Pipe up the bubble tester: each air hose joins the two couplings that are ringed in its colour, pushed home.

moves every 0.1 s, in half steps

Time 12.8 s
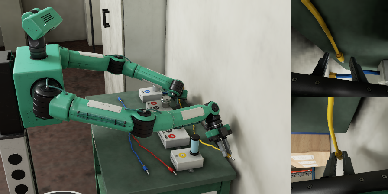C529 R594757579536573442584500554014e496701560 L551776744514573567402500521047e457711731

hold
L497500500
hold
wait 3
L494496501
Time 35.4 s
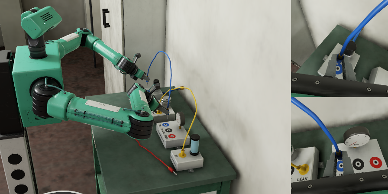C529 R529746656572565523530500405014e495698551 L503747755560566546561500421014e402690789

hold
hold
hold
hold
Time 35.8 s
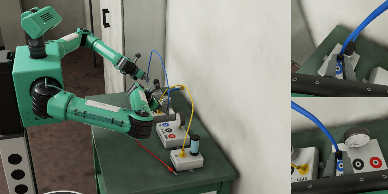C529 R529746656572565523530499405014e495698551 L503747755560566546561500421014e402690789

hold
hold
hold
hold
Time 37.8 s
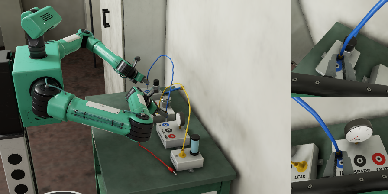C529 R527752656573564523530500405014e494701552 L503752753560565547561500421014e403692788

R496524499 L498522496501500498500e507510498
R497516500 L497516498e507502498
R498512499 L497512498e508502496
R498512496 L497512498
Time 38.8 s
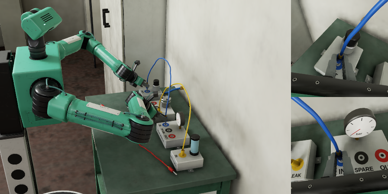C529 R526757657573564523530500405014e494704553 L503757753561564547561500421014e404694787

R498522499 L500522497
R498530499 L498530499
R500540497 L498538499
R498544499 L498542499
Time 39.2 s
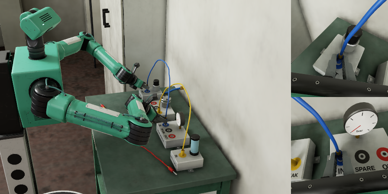C529 R526760657575562524530500405014e493707553 L503760753562562548561500421014e405696787

R498552499 L498550499496500505500
R498560499 L498558499
R498552499 L500550497
R497546498
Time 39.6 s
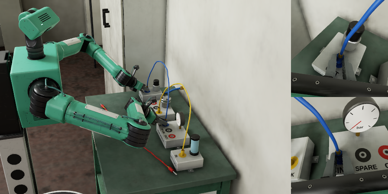C529 R527763657576560524530500405014e493710554 L503763753563560549562500421014e406699786

L498544499
hold
hold
hold
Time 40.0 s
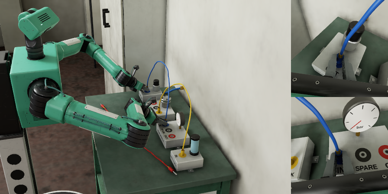C529 R527764657577559525530501405014e493710554 L503763753563560549562500421013e406699786

hold
hold
R497528498e502494504 L498528499e503496500
R497514498 L498512499e503488500
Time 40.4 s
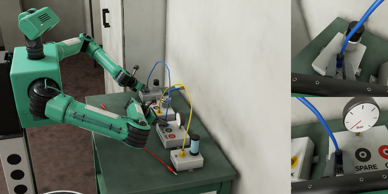C529 R527764657576560524530501405014e493710554 L503763753563560549562500421014e406698786

R497502498 L497502498
R497494498 L497492498
R497492498
L497490498
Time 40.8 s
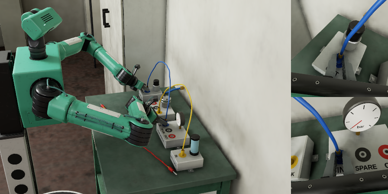C529 R526764657573564523530500405014e493708553 L503763753561564547561500421014e405697787

hold
hold
hold
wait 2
R497496498 L497496498
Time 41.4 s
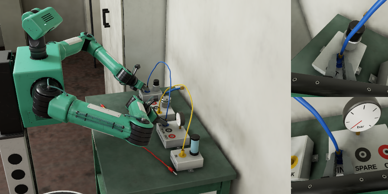C529 R527764657573565523530500405014e493708553 L503763753560564547561500421014e405697787

hold
hold
hold
R497498498500500500500
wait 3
R497498498500500500528 L497496498500500500528
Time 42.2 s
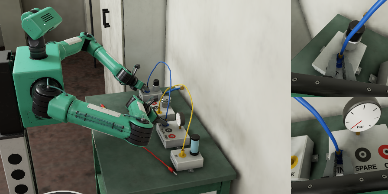C529 R527764657573565523530500405014e493708553 L503763753561564547561500421014e405697787

hold
L497498498
hold
hold
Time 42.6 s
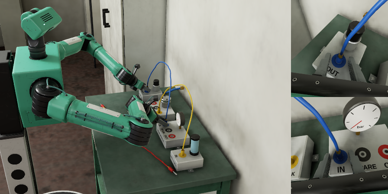C529 R526763657573565523530500405042e493708553 L503763753561564547561500421042e405697787

R495494496497498500500 L495494496500502503500
R488482493490492503500 L487484490501506508500
R480474490484486505500 L481476482503512515500
R475474486478482508500 L474472478506518522500
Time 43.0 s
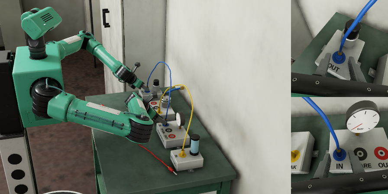C529 R523760655569569522538492408042e494704552 L500759751558569544555506417042e404694787

R476476479474480510500 L468474475505520526500
R478476476474478510500 L464478475505520526500
R480480474474478510500 L464480475505520526500
R481484472474480510500e503452490 L462482473506520528500
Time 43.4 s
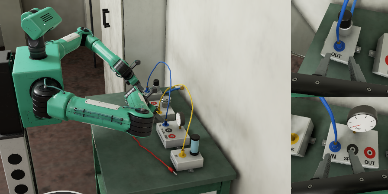C529 R519755650560578519553478418042e495694550 L492755745549578538539519410042e403689789

R485486468473480509500e502456491 L461486472506520528500e507474498
R486486466473478509500 L461488472505520526500
R487490465474478510500 L459490471505520526500
R488492463474480510500 L458492470505520526500
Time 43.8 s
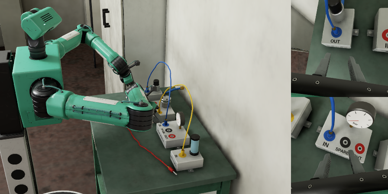C529 R516753643552585511568467434042e494686547 L484753739538586534519529406042e403684788

R491492463473480512500 L456492471505520526500
R492494461473478512500 L456494471505518526500
R494494459474478510500 L456496471505518526500
R492496458473480509500 L456496471506520528500
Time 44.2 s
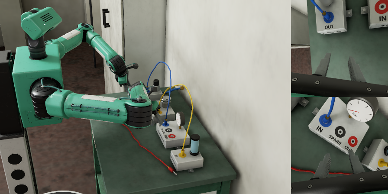C529 R515752634544590501580462454042e493680544 L474752733524591533498534406042e406682787

R493496457473480509500 L455496473506520528500e524482488
R496496459474478510500 L455498473505520526500
R496498459474478510500e497476498 L455498473505520526500
R496500459473480509500 L457500474504520528500
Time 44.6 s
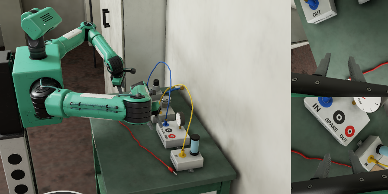C529 R514752625538592489589461476042e492675542 L465752727511594534476535410042e410679785

R496500459473480509500 L457500474504520528500
R498500458474478510500 L458500475505520526500
R498500458474478510500 L459502478505520526500
R498502460473480509500 L459504478506520528500
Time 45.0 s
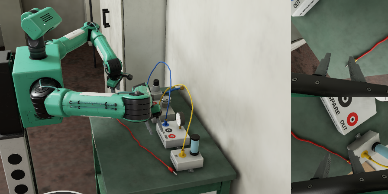C529 R514752616534591476594465500042e492672541 L456752722496593536455531416042e416679782

R498502463473480509500 L460504479506518528500
R500504464474480510500 L462504481505518526500
R500506464474480510500 L464506485505520526500
R500506464473478509500 L465506486505520526500e533490477
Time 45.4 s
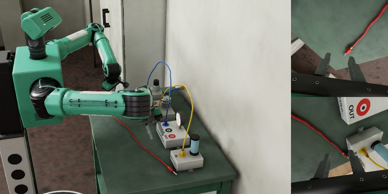C529 R514754608532587463594475521042e492670542 L448754718483589541437523425042e423679778

R500508467473478509500 L469508488505520526500e536476473
R502510471474480510500 L472510491505520526500e536484470
R502512474474480510500 L476512494505520526500e531500476
R503512477473478509500 L478514498505520526500e528512476
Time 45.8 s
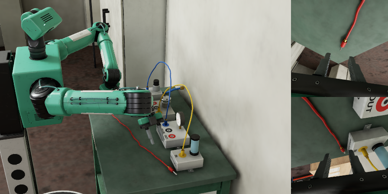C529 R515756602532581451591488541042e493669545 L442756716473583548423511437042e430676772

R502512481477480507500 L482514501504516524500e524510483
R501512488482484506500 L488512503504514518500
R502508491486490505500 L490510503502510514500
R499508494490494503500 L493508502501506508500e510498490
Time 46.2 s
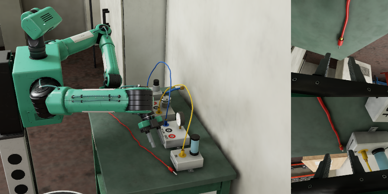C529 R516759599534576444586498551042e494669550 L440760717466578553416501445042e434679769

R500502497494496501500 L497502500502504504500e511488489
R498500499
hold
hold
L497502500
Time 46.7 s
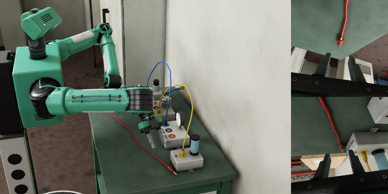C529 R516760599535575444585499552042e494670551 L440760717466577554416501446042e435677768

L494516508
L491534515499498502500
L486552522
L483562525
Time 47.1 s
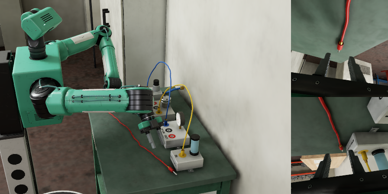C529 R516760599535575444585499552042e494670551 L438767720465577553416500445042e434682770

L487552520
L491536511
L494522505
L496512502
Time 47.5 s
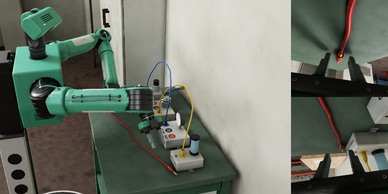C529 R516760599535575444585499552042e494670551 L436776723465577553416500445042e432687771

hold
hold
hold
L498498499500498500460
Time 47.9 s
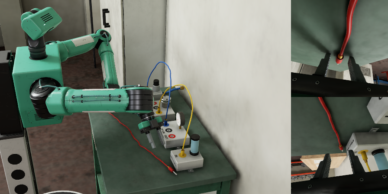C529 R516760599535575444585499552042e494670551 L436777723465577553416500445038e432687771

L498498499500498500460
L497500500500500500473
hold
L496488505
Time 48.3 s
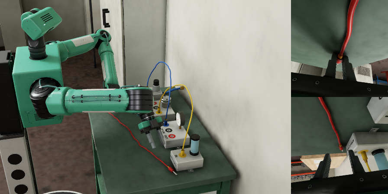C529 R516760599535575444585499552042e494670551 L436777724465577553416500445014e432687771

L495470514
L491454531
L484446556e441454543
L481450566e429452549
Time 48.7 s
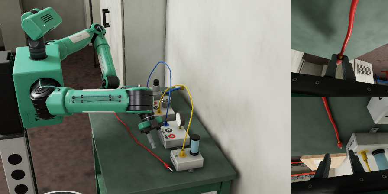C529 R516760599535575444585499552042e494670551 L434767733465578552417500445014e424680777

L482460562500500500500
R498498499 L486474547
L490486533
L495492519
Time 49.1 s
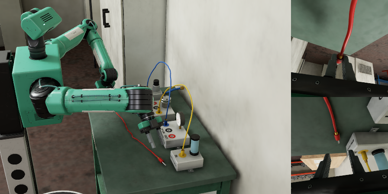C529 R516760599535575444585499552042e494670550 L431762743465578552416499445014e411676785

L498496506
hold
hold
R497516498
R499536494499502502500
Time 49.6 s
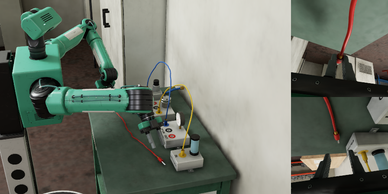C529 R516761599535575444585499552042e495670551 L431762743465577553416500445014e410675785

R504554485499504502500
R508560481
R506552482
R503536490
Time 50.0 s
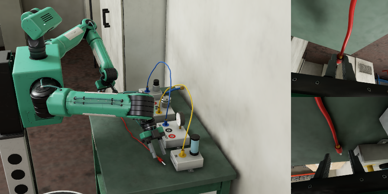C529 R518773596533575442586501550042e495678552 L431762743465577553416499445014e410675785

R499520494
R497512498
R498506499
hold
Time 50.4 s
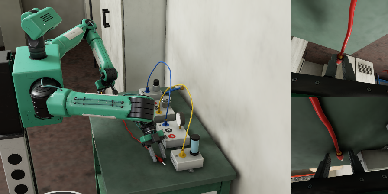C529 R518777595533575442586500551042e496680552 L431762743465578553416499445014e410675785

hold
hold
R498498499500500500460
R498498499500500500460
R498498499500500500460
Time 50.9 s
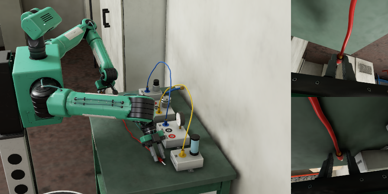C529 R518777595533575442586500551018e496680552 L431762743465577553416499445014e410675785

hold
hold
hold
R498494499504502498500 L500494497500498497500
R499486502509508495500e498488493 L502486497499494492500
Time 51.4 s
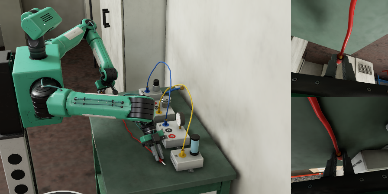C529 R518776595533575443587500550014e496680551 L431762743465578552417500445014e410675785

R498474503516514492500 L506476495497490485500
R496464505520520490500 L512468494493486479500
R499458502524522488500 L518462496491484475500
R503456500527524488500 L523462500492484474500
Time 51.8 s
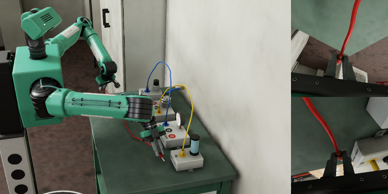C529 R518769596532581450592486537014e493676545 L434755742472585545423509436014e402673788

R506458499527524488500 L528462499492484474500
R508460499525524487500 L533464500492482474500
R510460500525524487500 L537468501494482475500
R510460500524522488500 L540470501493484477500e481488505
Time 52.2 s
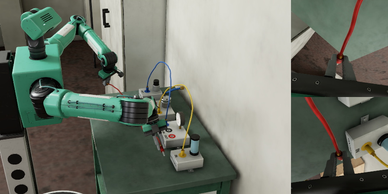C529 R520760597531587461595472514014e489673534 L442748743484591538436520426014e394671791

R512460501524522488500 L544470499491484475500e486488502
R513462503525524487500 L547472498492484474500
R514464505525524487500 L550474498492484474500
R512468507525522487500 L553478493492482474500
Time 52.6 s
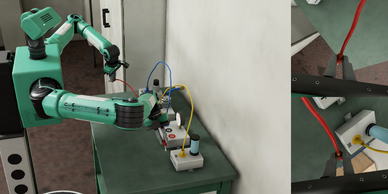C529 R523752597534590473592463491014e485672527 L453742743498595531450526417014e391669791

R514470511525522487500 L555480492492482474500
R515470514525524487500 L557482489492484474500
R512474517525524487500 L557486486492484474500
R512476520525524487500 L558488484492484474500e525494491
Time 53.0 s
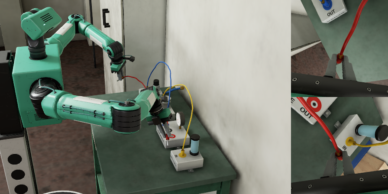C529 R526746601539591484585458467014e483672522 L466738740513596526467529410014e394669790

R513480523525522487500 L560490481492484474500e527490491
R512482524525522487500 L561492477492484474500
R511484529525524487500 L561496474492484474500
R511488531525524487500e507504511 L559498473492484474500
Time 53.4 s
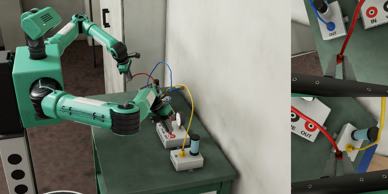C529 R529742607545589494572459444014e483674522 L480737736528593523485528405014e400668788

R510490533525522487500 L558502471492484474500
R509492535527522485500 L559504470491482473500
R506496535527524485500 L556504467492482474500
R506498535525522487500 L554506466492484474500
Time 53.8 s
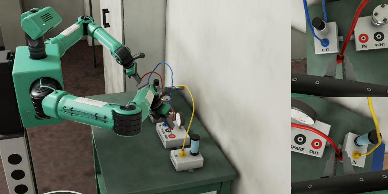C529 R532741614554584502556466425014e484676524 L493738730543587523503524403014e409670785

R506500535527522488500 L551510466492484474500
R505504536527524488500 L547512468492484474500
R504506534525524487500 L543512470492484474500e539520479
R504508531525524487500e510524523 L538512471492484474500e540522478
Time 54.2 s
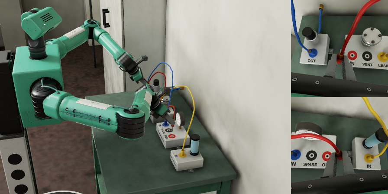C529 R533742622562578507538478410014e487682528 L505741723556579525520516403014e419675780

R502510527525522487500 L534512473492484474500e536528480
R503510522525522487500 L527514478492484474500e528534484
R501512516523522487500e508532516 L519516485493484477500e523534487
R500506510519518489500 L512510491495486481500
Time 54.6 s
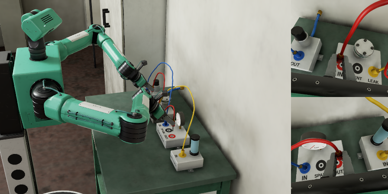C529 R534745627571570510520493402014e489688531 L511745718567569528534505406014e425682777

R498504506513512493500 L504506495497492485500
R497508500511508496500 L498506499497494490500
R499502502507506498500 L500500500498496493500
hold
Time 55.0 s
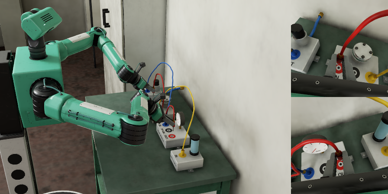C529 R534746628574566510513500401014e489691532 L512746717571563530539500408014e426685776

hold
hold
R493510502 L498512493
R489522507500500497500 L499524489
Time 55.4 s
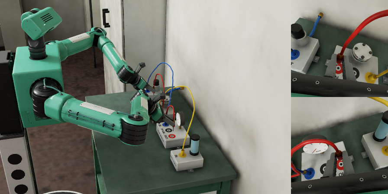C529 R534747629574566510513500401014e489692532 L512747717571563530539500408014e426686776

R492530507 L499532489
R495530504 L498532493e512512491
R496522502e502510507 L498526496e509510492
R497516500 L498514499
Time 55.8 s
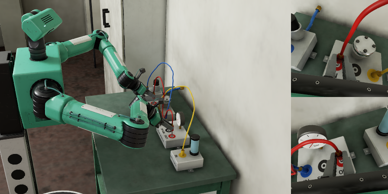C529 R533754630575566510513500401014e489696534 L513754715571563530539500408014e428689774

R497512500 L497512500
R496516499 L497514500
L498506499
hold
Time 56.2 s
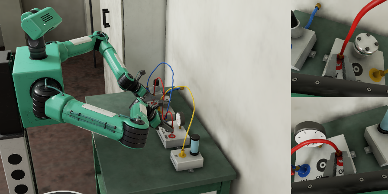C529 R533757630575565510513500401014e489697535 L513757715571563530539500408014e429691774

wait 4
L496498499
hold
hold
R496510499 L496510499
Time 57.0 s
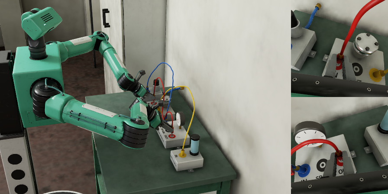C529 R533757630575565510513500401014e489697535 L513757715572563530539500408014e429691774

R496524499 L496524499
R497530500 L496530499
R497538500 L497536500
R498548499 L497542500e509512492
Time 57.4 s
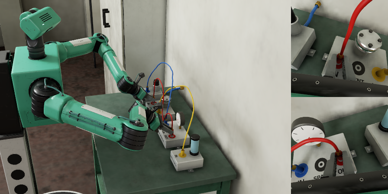C529 R533760630577563510512500401014e489700535 L512761715573561531539500408014e429694773

R496554499 L497550500e507518491
R496558499 L496546499e505518494
R496562499 L496546499e505516494
R496554499 L496548499e502516497
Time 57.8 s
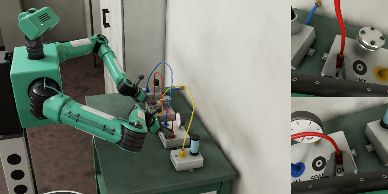C529 R533763630578561510512500401014e489702536 L513763716574559532540500408014e430695772

Le501518496
hold
hold
hold
